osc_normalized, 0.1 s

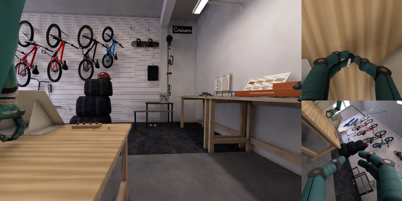R 661 -158 863, -2 100 4, 43 -2 90, 28, tips 0 -23 146, 12 23 147, -12 21 147. L 165 838 662, 1 -1 -100, -89 -45 0, 9, tips 0 12 143, 12 -13 146, -12 -14 146. Base. Head 34 3. Camera 159 51 852, 82 56 -5, 56 -83 0

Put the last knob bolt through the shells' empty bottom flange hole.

[0.000, 0.000, 0.000, 0.000, 0.000, 0.000, 0.55, 0.000, 0.000, 0.000, 0.000, 0.000, 0.000, 0.000, 0.000, 0.000, 0.000, 0.001, 0.038, 0.000, 0.000, 0.000, 1.00, 0.000, 0.000, 0.000, 0.000, 0.000, 0.000, 0.000, 0.000, 0.000, 0.000, 0.000, 0.000, 0.000, 0.000]
